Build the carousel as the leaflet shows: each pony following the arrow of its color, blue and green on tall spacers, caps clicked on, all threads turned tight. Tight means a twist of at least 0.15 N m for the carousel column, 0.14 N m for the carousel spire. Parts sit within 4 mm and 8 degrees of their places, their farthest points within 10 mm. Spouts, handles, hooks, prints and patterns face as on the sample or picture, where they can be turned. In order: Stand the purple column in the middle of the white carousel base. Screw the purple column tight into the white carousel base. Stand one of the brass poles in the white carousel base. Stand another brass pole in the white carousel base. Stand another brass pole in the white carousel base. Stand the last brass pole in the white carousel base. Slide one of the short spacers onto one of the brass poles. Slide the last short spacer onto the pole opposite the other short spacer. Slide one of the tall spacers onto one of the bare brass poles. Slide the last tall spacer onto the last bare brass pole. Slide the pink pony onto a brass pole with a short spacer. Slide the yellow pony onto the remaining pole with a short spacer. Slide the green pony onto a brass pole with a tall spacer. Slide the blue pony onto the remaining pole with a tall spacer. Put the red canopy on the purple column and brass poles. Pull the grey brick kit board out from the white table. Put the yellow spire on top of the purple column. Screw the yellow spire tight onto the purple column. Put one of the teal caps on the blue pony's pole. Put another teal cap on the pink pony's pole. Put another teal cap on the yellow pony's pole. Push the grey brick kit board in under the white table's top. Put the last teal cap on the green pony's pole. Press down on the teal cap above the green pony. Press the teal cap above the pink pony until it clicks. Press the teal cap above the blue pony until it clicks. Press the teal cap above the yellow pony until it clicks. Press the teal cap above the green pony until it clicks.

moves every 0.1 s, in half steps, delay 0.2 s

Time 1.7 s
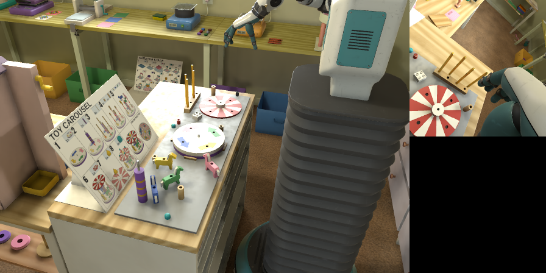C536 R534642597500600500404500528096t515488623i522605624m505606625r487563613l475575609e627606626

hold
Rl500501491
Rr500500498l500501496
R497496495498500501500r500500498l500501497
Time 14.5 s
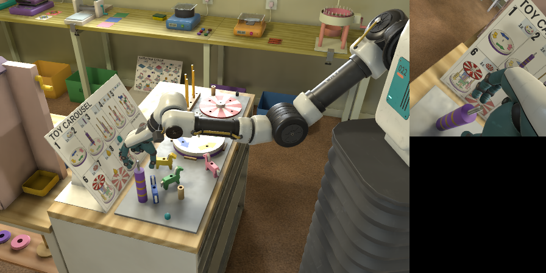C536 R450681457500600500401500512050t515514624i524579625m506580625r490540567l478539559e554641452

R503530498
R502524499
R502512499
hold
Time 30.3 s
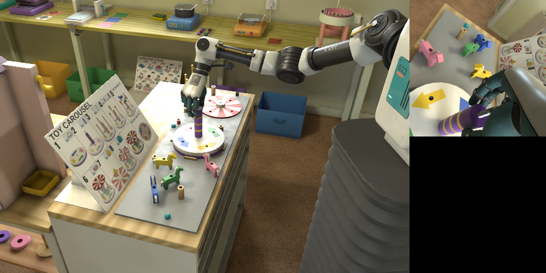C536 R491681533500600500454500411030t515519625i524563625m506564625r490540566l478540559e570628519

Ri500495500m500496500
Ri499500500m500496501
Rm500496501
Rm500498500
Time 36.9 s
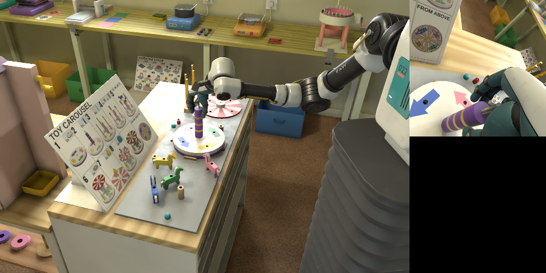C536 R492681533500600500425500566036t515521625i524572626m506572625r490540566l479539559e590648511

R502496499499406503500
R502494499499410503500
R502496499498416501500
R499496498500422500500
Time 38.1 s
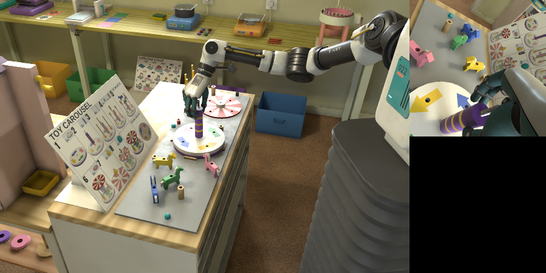C536 R492681533500600500447500415037t515520625i523572626m507572625r490540566l479539559e574629521

R503496498
Rt500502499
Rt500503499
hold
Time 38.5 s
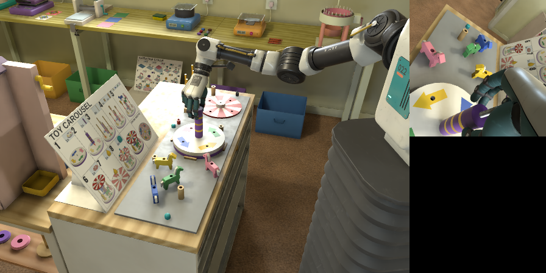C536 R492681533500600500455500411037t515520625i523572626m507572625r490540566l479539559e570628519

hold
R502496496500494500500t500503500
R503494498500484500500
R504494499500478500500
R504494499500476500500
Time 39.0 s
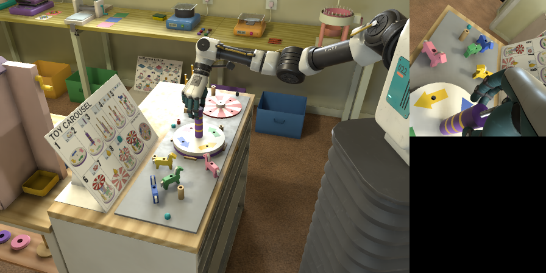C536 R492681533500600500459500409037t515521624i523572626m507572625r490540566l479539559e568628518

R503494498500482500500
hold
R503496498503498501500
hold
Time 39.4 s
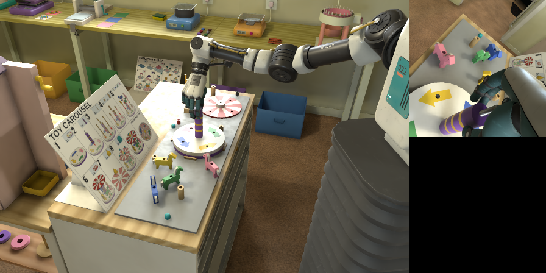C536 R492681533500600499471499404036t516522624i523572626m507572625r490540566l479539559e563625515

Ri500497500m500499500
R505496497500500500500t499500500i500493500m500495500
R506496498
R506496501500518500500i500493500m500495500
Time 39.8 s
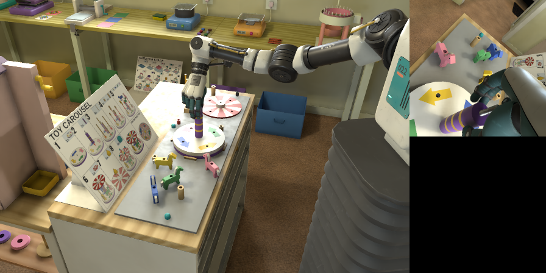C536 R492681533500600500471500404033t515522624i524569626m506571625r490540566l479539559e563625515

R504496502500546500500i500493500m500495500
R506496501500568500500i500493500m500495500
R506494501501580502500i500498499m500495500
R506496501501586502500t501504499i499495498m500498499
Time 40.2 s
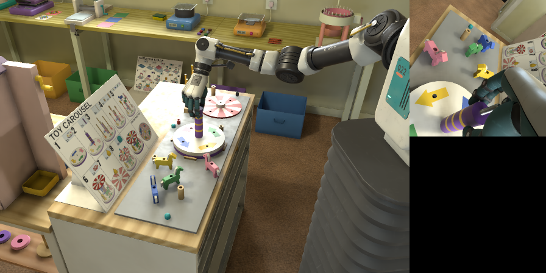C536 R492681533501600500446500416027t515522624i524563627m507565626r490540566l479539559e575629522

R503496501498586501500t501509499i499493498m500496498r500500498l500500498
R503496501498580501500t501512498i498491498m499494497r500500497l501500497
R501496502501578502500m499493497
R501496502501578502500i498492497r500500497l501501497
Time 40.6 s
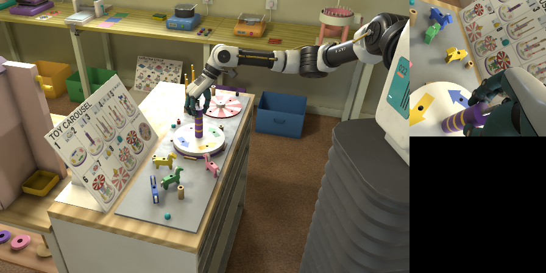C536 R493681533501600500408500461024t515526624i524563626m507566626r490540564l479539558e592630529

R501496502501578502500r500500497
R502496503500580500500i499491497l500500498
R504496502502594499500r500500497l500500498
R504496502502608499500
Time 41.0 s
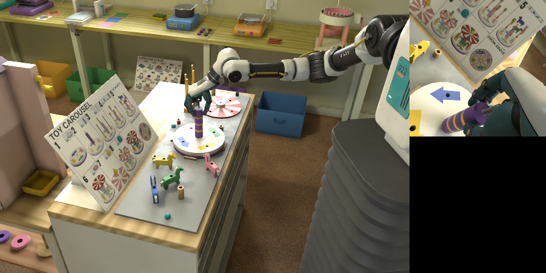C536 R492681533500600499401500516023t515526624i524563626m506566626r490540561l479540555e597637525

R504496502502614499500r500501497l500501498
R506496501502616499500
R506496501503616498500
R507496500502616496500t498509498r499501498l500501498
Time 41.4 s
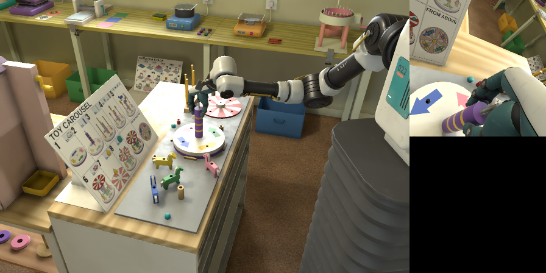C536 R492681534499600499441500581023t516526624i525563626m506566625r490541558l479541552e587650506

R507496500501616497500
R508496497501616497500
R508496497501610497500m500495499r500502499
R508496494501604497500
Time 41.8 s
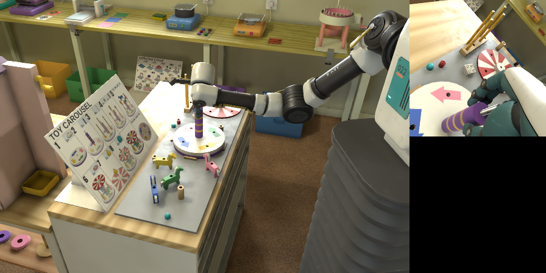C536 R492681534499600499520501598023t516525624i525562626m506565625r490542556l478542551e566647490

R508494494501590497500
R507496496501580497500
R507496493499556498500
R507494493499528498500
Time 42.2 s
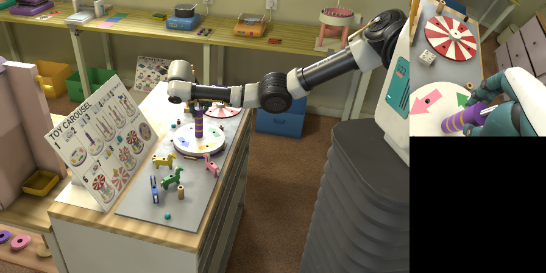C536 R493681535500600500576500564023t515525624i525561626m506565626r490543555l478542551e548631486

hold
hold
hold
Rt500505499i499496499m500498499
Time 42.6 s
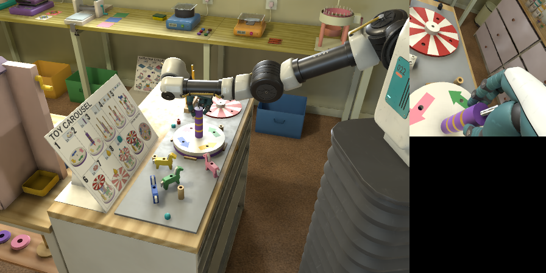C536 R493681535500600500584500554023t515525624i525562626m506565626r490543555l478542551e545626485

Rt499500500i500499500m500499500
Rt500498500i500502500m500502500
Rt500496500i500504500m500504500
Rt500494499i500511499m500508499r500499502l500499501
Rt500496500i500511499r500496503l501498505
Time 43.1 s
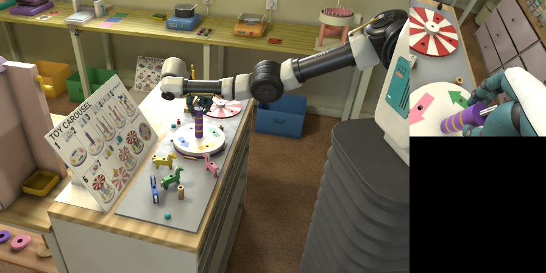C536 R493681534500600500584499554027t515523625i525564626m506566626r490543555l478542551e545626485

Rt500501500i499507499m500504500r500499505l500499504
Ri499501500r500499504l501498504
R502496499500486500500r500500506l500499504
R503496498500460500500m500499500r500499505l501499504
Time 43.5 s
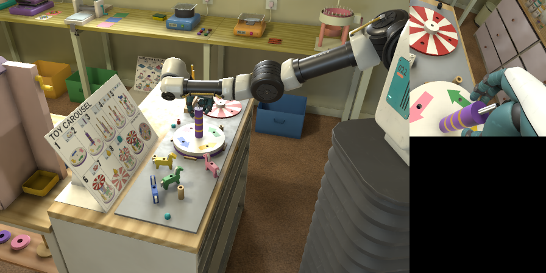C536 R493681534501600500584500555039t515519624i525574625m506573625r490541560l478540555e544626485

R505498497500434500500r500500504
R504496499501416502500r500500502
R503496501501404502500l500500501
R502496499500396500500
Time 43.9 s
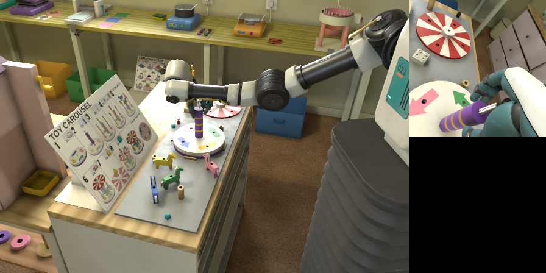C536 R493681534501600500561500579036t516521624i524573625m506572625r490540565l479539559e556640487

R501496497500390500500
R502496499500388500500
R502496499500386500500
R501496497498386501500
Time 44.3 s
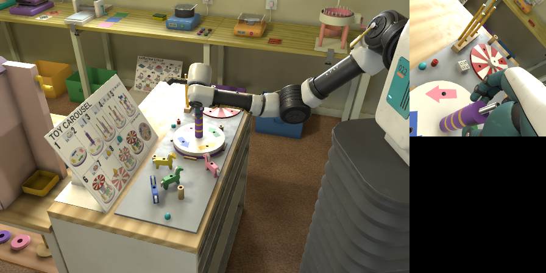C536 R493681534500600500490500599036t516521624i524573625m506572625r490540566l479539559e576651496

R499496496498386501500
R501496497498386501500
R501494497498388501500
R499494498498400501500
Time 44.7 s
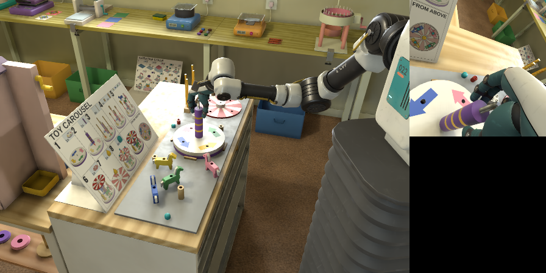C536 R493681534501600501420500560036t515521624i524573625m506572625r490540566l479539560e594645516

R499494498498414501500
R499496498498422501500
R500496500498424501500
R498496501498426501500
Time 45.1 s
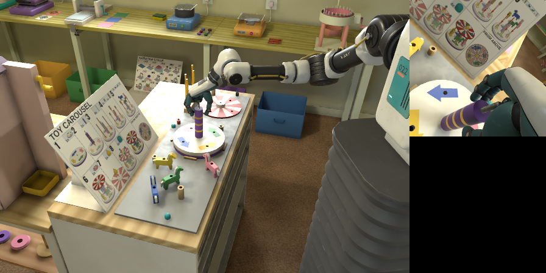C536 R493681534501600501400501494036t515521624i524573625m506572625r490540566l479539560e596632529

R500496500500424500500
R501496497500420500500
R501496497500414500500
R499496496500416500500
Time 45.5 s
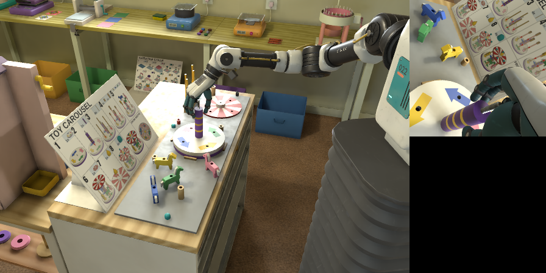C536 R493681534500600501418501442036t515521624i524573625m506572625r490540566l479539560e586630527

R501496494500422500500
R503496493500438500500
R504494495500466500500
R505494497502490499500
